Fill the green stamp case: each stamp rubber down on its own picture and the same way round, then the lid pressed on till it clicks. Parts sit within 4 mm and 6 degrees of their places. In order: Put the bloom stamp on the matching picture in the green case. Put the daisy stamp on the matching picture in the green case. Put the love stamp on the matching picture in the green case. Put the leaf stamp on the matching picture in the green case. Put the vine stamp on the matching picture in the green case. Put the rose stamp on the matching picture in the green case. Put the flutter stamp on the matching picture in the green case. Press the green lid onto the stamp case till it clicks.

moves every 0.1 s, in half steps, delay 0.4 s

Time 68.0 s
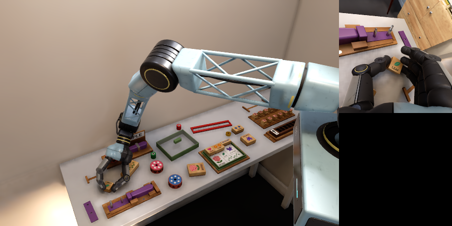C536 R440716426471562427410456499024t500476675i530521677m500523678r470524678e502581422

R500496500
R501474502500502500500t500503500r500495499
R506448503500508500500m500499501
R526424508500520500500
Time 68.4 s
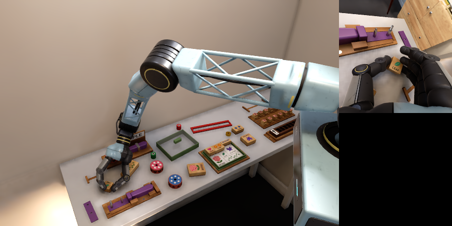C536 R440716426471562427410456499022t500477675i530520677m500522677r470524678e502581422

R547416514500532500500
R575428526500540500500t500504499i500499500m500499500r500493499
R595450533498544501500
R609474537498548501500
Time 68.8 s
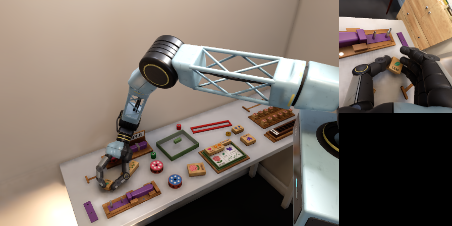C536 R441708427466562429410456505022t500476676i530520677m500522678r470524678e501570421

R614488538498552501500
R616496537500554500500
R614498538500554500500
R609498537500554500500
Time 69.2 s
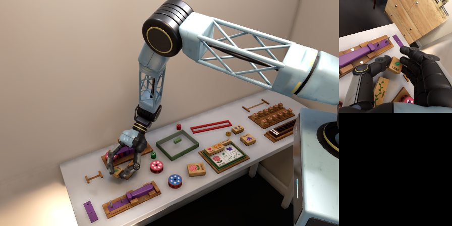C536 R456697432448561441415455528022t500476676i530519677m500521678r470523679e509549428

R606500536500554500500
R605500534500556500500
R605500534500556500500e537506544
R603500535500556500500
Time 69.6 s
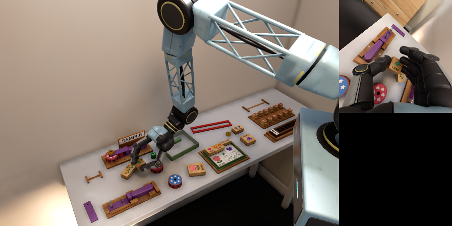C536 R478696441429561464432455558022t500476676i530519677m500521678r470523679e519543439

R603500535500556500500t500505499r500493498
R602500533500556500500t500506498r500493497
R602500536502556499500t500507498i500499500m500498500r500492497e541524543
R602500536502556499500m500498499e540528542
